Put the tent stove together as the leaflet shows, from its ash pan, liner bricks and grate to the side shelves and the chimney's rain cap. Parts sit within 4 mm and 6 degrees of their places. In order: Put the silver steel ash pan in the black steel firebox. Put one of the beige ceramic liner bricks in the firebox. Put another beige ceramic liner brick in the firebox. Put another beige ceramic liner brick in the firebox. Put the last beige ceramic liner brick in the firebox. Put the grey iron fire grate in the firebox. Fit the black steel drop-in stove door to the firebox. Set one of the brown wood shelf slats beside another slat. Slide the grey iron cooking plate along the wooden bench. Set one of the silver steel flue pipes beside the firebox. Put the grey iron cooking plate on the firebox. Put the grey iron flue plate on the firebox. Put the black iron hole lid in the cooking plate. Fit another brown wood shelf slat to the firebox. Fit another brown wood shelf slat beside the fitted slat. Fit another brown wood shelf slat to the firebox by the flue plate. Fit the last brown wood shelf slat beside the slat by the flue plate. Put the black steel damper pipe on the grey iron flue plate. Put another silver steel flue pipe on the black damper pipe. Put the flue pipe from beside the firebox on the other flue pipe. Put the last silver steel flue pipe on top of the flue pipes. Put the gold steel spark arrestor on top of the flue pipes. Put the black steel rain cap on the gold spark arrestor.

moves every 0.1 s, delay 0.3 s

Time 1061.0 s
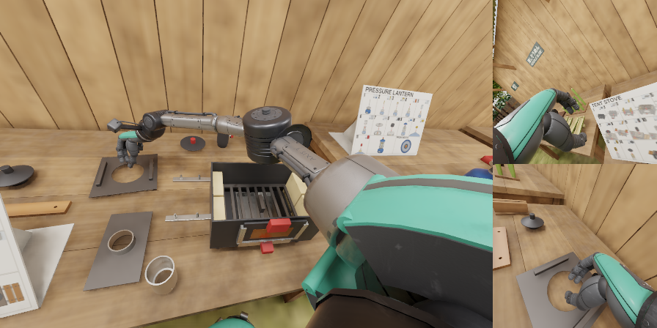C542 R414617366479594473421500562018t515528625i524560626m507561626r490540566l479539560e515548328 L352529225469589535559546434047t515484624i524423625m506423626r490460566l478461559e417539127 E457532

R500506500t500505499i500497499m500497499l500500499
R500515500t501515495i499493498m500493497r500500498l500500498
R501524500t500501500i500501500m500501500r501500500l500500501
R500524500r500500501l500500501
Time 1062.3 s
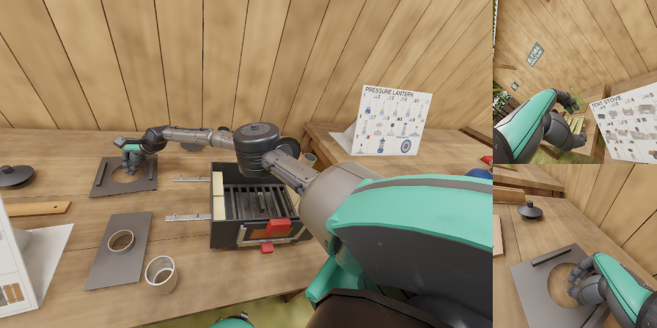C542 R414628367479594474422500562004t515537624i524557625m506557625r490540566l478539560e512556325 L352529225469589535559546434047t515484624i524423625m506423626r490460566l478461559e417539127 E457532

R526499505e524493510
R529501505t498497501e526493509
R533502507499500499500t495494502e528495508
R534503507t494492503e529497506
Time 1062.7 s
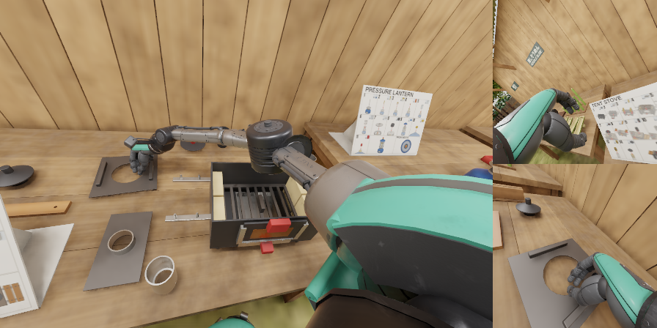C542 R421628368479594474422500562003t517539623i524557625m506557625r490540566l478539560e520554328 L352529225469589535559546434047t515484624i524423625m506423626r490460566l478461559e417539127 E457532

R534503508t493491502m499497498e528497505
R534504507t493490502m499496498
R534504507t492489502
R534504507t492488503m500496499
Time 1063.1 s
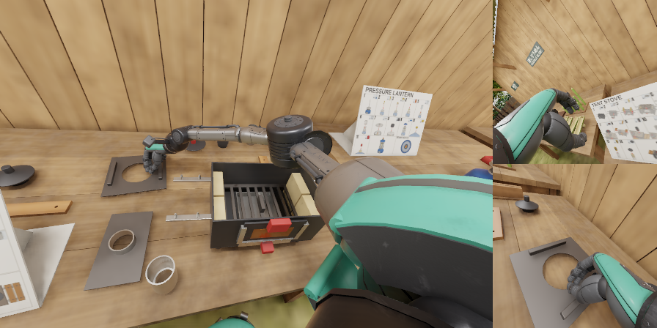C542 R432627370478594474422499562000t519543623i524557625m507559626r490540566l478539560e531552332 L352529225469589535559546434047t515484624i524423625m506423626r490460566l478461559e417539127 E457532

R535505507t491488503
R535507506t494491501
R534507506t494492501m499496498
R534507506m499496498
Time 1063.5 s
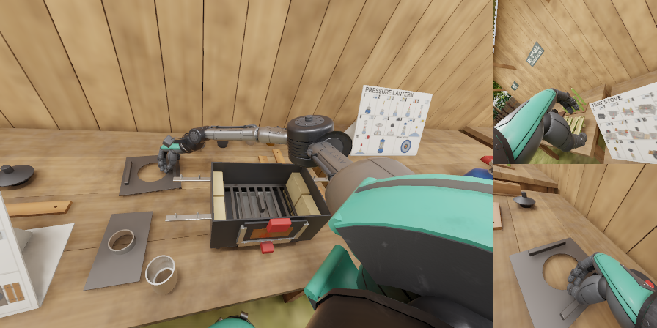C542 R443627373478594474422499562006t515537624i524557625m506559626r490540566l478539560e542550333 L352529225469589535559547434047t515484624i524423625m506423626r490460566l478461559e417539128 E457532

R534507506
R534507506t495494501m500496498
R534507506
R534507506e520498495
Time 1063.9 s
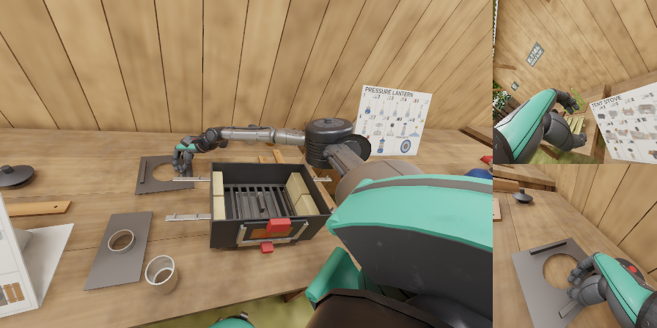C542 R456626375478594474422499562007t514535625i524557625m506558626r490540566l478539560e552550332 L352529225469589535559547434047t515484624i524423625m506423626r490460566l478461559e417539128 E457532

R534507506t495495501m500495497e519497495
R534507506
R534507506
R534507506t494496501m499495498
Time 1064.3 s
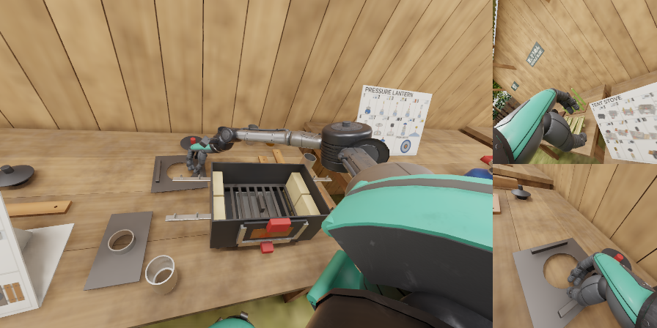C542 R468627378479594474422499562007t515535625i524557625m507558626r490540566l478539560e560550331 L352529225469589535559547434047t515484624i524423625m506423626r490460566l478461559e417539128 E457532

R534507506
R534507506
R534507506
R534507506t494496500
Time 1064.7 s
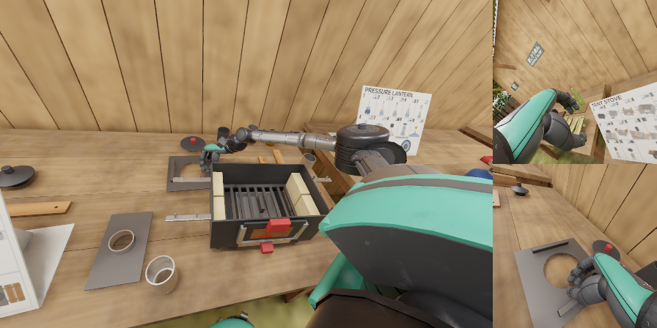C542 R480627380479594474422499563006t515536625i524557625m507557625r490540566l478539560e568549328 L352529225469589535559547434047t515484624i524423625m506423626r490460566l478461559e417539128 E457532

R534508506
R534507506499500500500
R534507506
R533507506m499494497
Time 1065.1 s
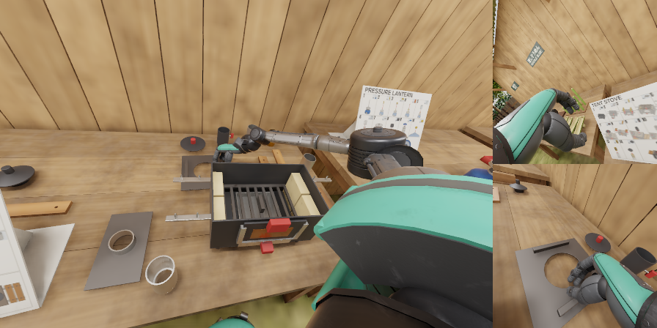C542 R492627383479594474422500562006t515536625i524557625m507557625r490540566l478539560e574548326 L352529225469589535559547434047t515484624i524423625m506423626r490460566l478461559e417539128 E457532

R530507505t495497499
R526507504
R512507502
R499507500t497499500m500497499
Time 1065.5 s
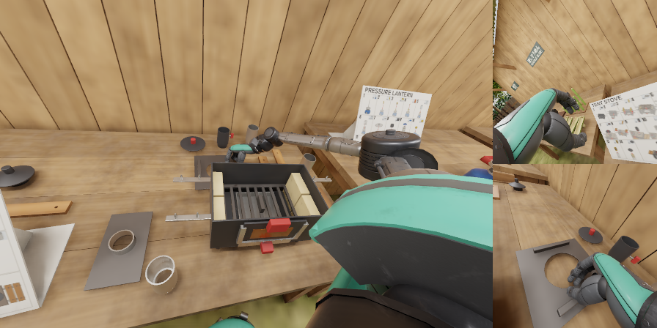C542 R504627385478594474422499563006t515536625i524557625m506557625r490540566l478539560e579547323 L352529225469589535559547434047t515484624i524423625m506423626r490460566l478461559e417539128 E457532

R495507498t501509498i499497499m500497499r500500499l501500499
R497507498t503519494i499493497m500495497r500500497l501500497
Rt504525491i498490496m500493496
Rt502516494i499494498r500500497l501500497
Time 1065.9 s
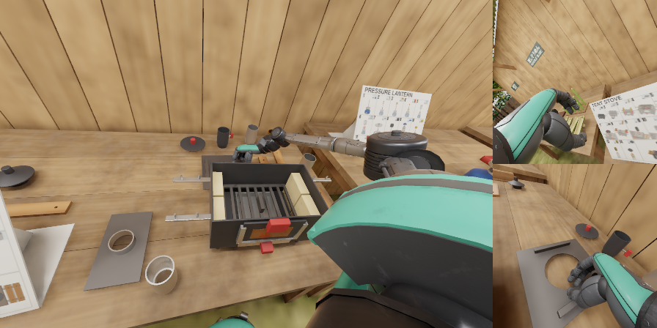C542 R509627386479594474422500563007t514533624i524557625m506555624r490540566l478539560e580547322 L352529225469588535559547434047t515484624i524423625m506423626r490460566l478461559e417539128 E457532

Rt502510496m500497499r500500497l501501497 E502499
Rm499496499 E518496
Rt501510496i499493498r500500497l500500498 E547489
Rr500501497l500500498 E582482
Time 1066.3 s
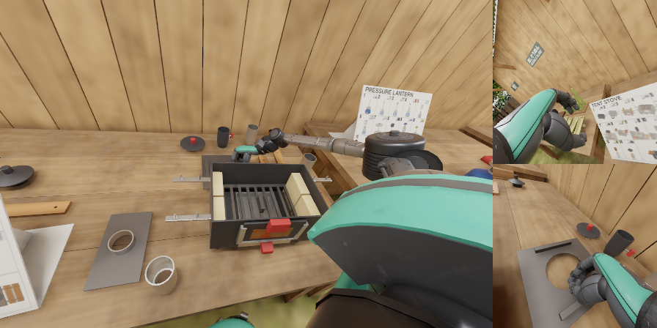C542 R509628385479594474422500562000t516545621i523553624m506552622r490540563l479539557e580547322 L352529225469589535559546434047t515484624i524423625m506423626r490460566l478461559e417539127 E457532

Rm500495498l500500498 E610476
Rt502511496i498493497m500494498r500501498l500501498 E621474
Rr500501498 E613476
Rl500501499 E587482
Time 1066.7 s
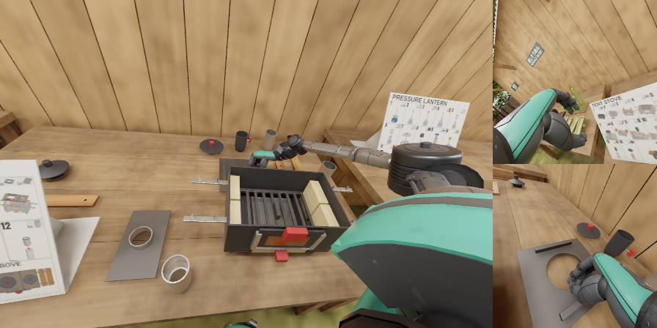C541 R531628381475594477432500573000t515546621i523553624m506552623r490540559l479540554e593547309 L353529245475589539549547426047t515484624i524423625m506423626r490460566l478461559e403539139 E465530

Rt501511494i499493497r500501499l500501499
Rr500501499l500501499
Rr500501499
Rt501510495i499494498r499501499
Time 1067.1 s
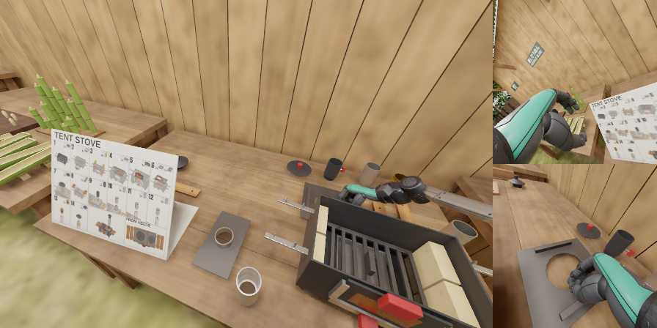C538 R595629349468594490471500596000t516546622i523553624m506552624r490541557l478541552e618548257 L376529306494589546512547412047t515484624i524423625m506423626r490460566l478461559e373540189 E492524

hold
Rm499495498
Ri498495498
R501498500t498489502i501507501m500506502r501498507l501498506
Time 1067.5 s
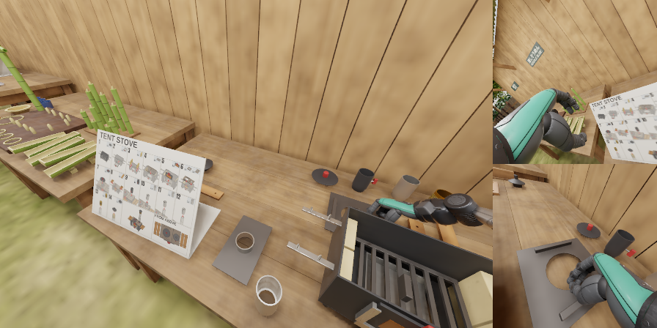C538 R604629341467594493479500598000t516546621i524552624m506552624r490543556l478542551e620548247 L382530315498589546504546412047t515484624i524423625m506423626r490460566l478461559e371540199 E497523

R501492499t498489503m500507503
R502485499m500507502
R501479499i500502501m500503501r500500502
R500474500t500499501m500500499r500500502l500500502
R500468501i499499500m500499499
R496465501500502499500t501501500r500500502l500500502
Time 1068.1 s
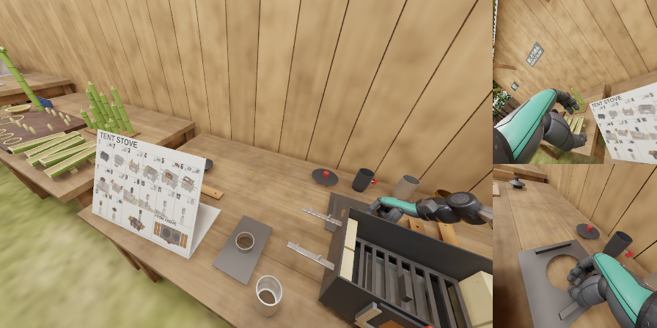C538 R605627340467594493479500598007t514536623i525558625m506558626r490541562l479540556e621547245 L382530315498589546504546412047t515484624i524423625m506423626r490460566l478461559e370540199 E497523

R485465502500507498500m500499500r500500502
R472468504500512497500t501501500i499499500m501499500
R461474505500517496500l500499501
R453479506500519496500
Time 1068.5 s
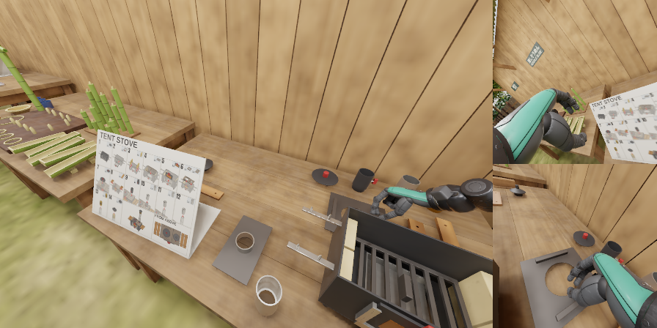C538 R604614341468594493480500598008t514535624i525558626m506558625r490541565l479540558e622543242 L382530315498589546504546412047t515484624i524423625m506423626r490460566l478461559e370540199 E497523

R448483507500521496500
R446485509500522495500
R442485510500524494500e490505535
R439484510499526494500
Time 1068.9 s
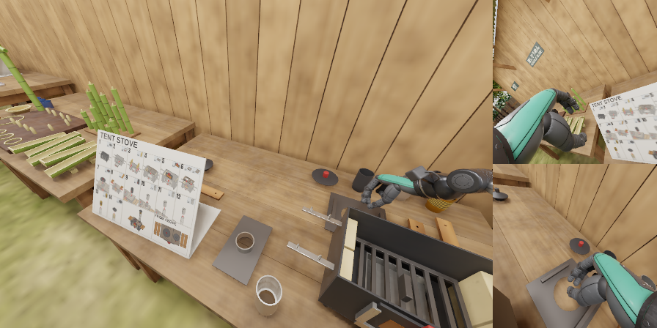C538 R590603343472596500501501600006t515536624i524557626m507557625r490541566l478539560e623540238 L382530315498589546504546412047t515484624i524423625m506423626r490460566l478461559e370540199 E497523

R437483511499527494500
R435484511498527494500
R435485510497527494500e448505570
R435484510497526495500e436501567
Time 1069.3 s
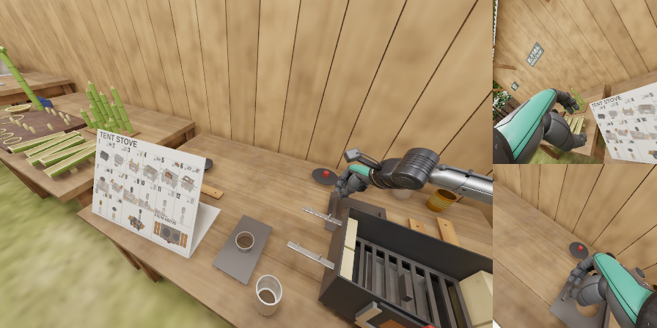C538 R567597346479598507533500594006t515536624i524557626m507557625r490541566l478539560e619541251 L382529315498589546504546412047t515484624i524423625m506423626r490460566l478461559e370540199 E497523

R435485511496526495500e427499560
R434485511495526495500e418497552
R435486510495526496500e413487541
R436486510496526496500e410474528
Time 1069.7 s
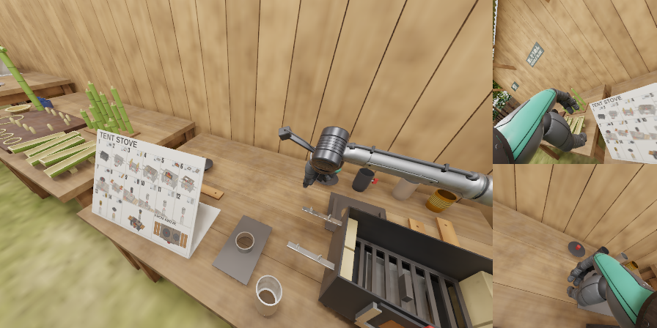C538 R541591351489599510565500576006t515536624i524557626m507557625r490541566l478539560e600544278 L382529315498589546504546412047t515484624i524423625m506423626r490460566l478461559e370540199 E497523

R441489509496524497500e412469515
R447493508496521498500e414476504
R457500507497518499500e424491495
R467509507498514499500e435506488
